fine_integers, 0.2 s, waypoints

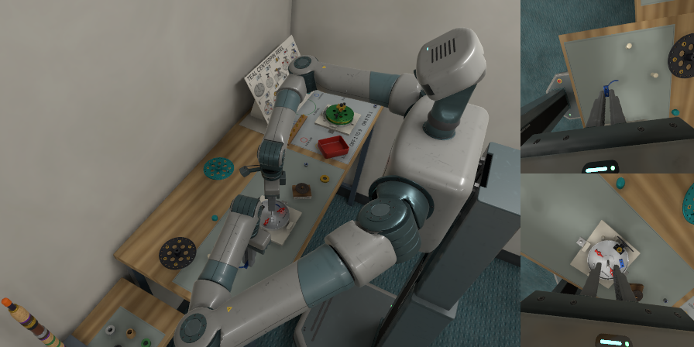R 454 22 101, 2 -7 -100, 50 -87 7, 28. L 415 247 90, 0 0 -100, 100 0 0, 10. Base. Camera 85 754 1139, 33 -59 -73, -87 -49 -1
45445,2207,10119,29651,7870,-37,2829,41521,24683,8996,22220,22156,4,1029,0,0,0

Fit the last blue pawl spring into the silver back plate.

45488,1953,10022,29654,7872,-36,2829,41604,24389,8994,22209,22290,25,0,14,-26,-2
